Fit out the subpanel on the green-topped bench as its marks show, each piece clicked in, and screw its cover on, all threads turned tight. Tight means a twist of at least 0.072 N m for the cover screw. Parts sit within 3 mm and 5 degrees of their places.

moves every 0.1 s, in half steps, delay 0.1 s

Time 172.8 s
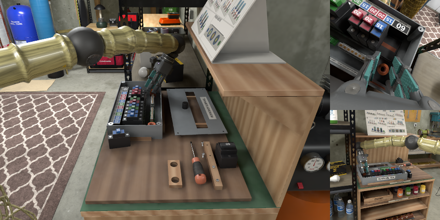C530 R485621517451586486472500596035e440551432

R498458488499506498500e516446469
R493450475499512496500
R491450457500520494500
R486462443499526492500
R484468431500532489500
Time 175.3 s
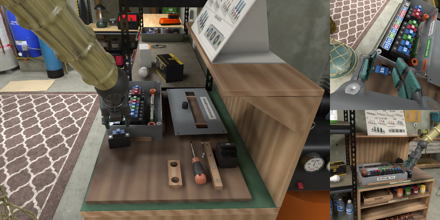C530 R462608422488582556598500521052e434473315

R500502500
hold
hold
hold
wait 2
R500504500
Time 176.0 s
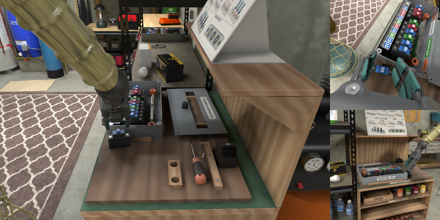C530 R462609422488582556598500521052e434474315

R500510500501498502500
R500518500
R500526500
R498526501
R498520501
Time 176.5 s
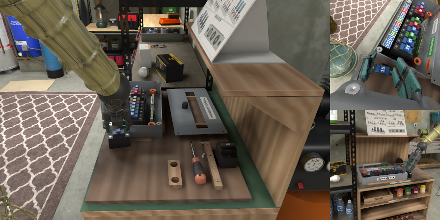C530 R462612421487582556597500522052e437477315

R498512501
R500506500
R501502502
hold
R498500501500500500478
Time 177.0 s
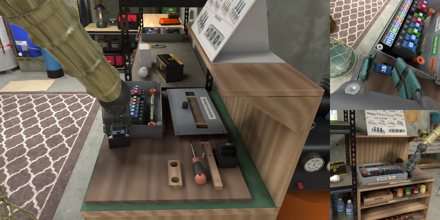C530 R462616421487582556597500522052e439479316

hold
hold
hold
hold
hold
R499486503e494494494
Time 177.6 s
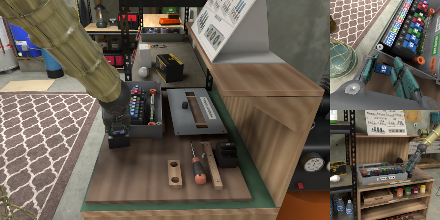C530 R462616421487582556597500522041e439479315

R499470503e483482493
R499442503499496496500e463462498
R498420507496492495500e448446504
R502410518493480487500e443436525
R504418528490468478500e447438547
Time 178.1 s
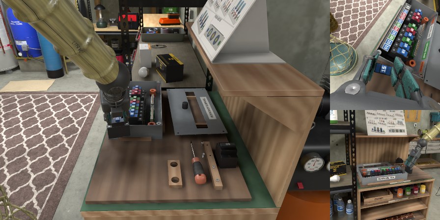C530 R462605422487582555597499525041e432472315

R505438537486458473500e459448563
R504460541484452472500
R507478542484448474500
R507492542483446476500
R507498542483444476500
